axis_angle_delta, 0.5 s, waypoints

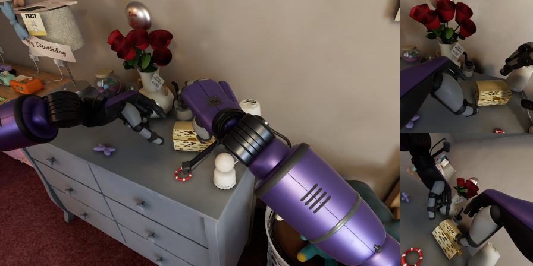R 791 165 179, 45 46 -77, 44 63 64, 90, tips 26 24 217, 37 140 220, 7 140 219, -22 141 213, -48 144 191. L 794 323 100, 39 -53 -76, -86 -51 -8, 77, tips 27 -11 218, 27 -152 220, 11 -76 130, -17 -70 116, -37 -69 105. Camera 232 -207 644, 67 42 -61, 49 -87 -6

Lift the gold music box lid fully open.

right position: 0.6 2.7 -5.8; rotation: 0.03 0.09 -1.00 0.6; gripper: 9.0; thumb: 0.0 0.0 0.0; index: 0.0 0.1 0.0; middle: 0.0 0.0 0.0; ring: 0.0 0.0 0.0
left position: 3.5 -3.7 -6.0; rotation: -0.34 0.58 -0.74 7.9; gripper: 7.4; thumb: 0.0 -0.3 0.0; index: 0.0 0.3 0.0; middle: 0.0 0.0 0.0; ring: 0.0 0.0 0.0; little: 0.0 0.0 0.0
